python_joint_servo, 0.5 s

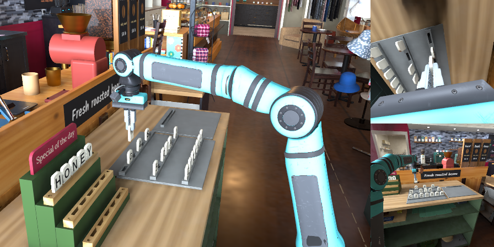R joints -6 12 77 -1 90 72, 776 66 158, 1 -2 -100, 91 40 0, 7. Base. Camera -20 912 624, 52 -77 -36, -82 -57 5
arm.servo_j([-0.100, 0.205, 1.353, -0.024, 1.575, 1.255])
arm.gripper.move(0.007)
base.move(0.000, 0.000, 0.000)

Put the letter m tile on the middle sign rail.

arm.servo_j([-0.313, 0.146, 1.426, -0.044, 1.564, 1.467])
arm.gripper.move(0.000)
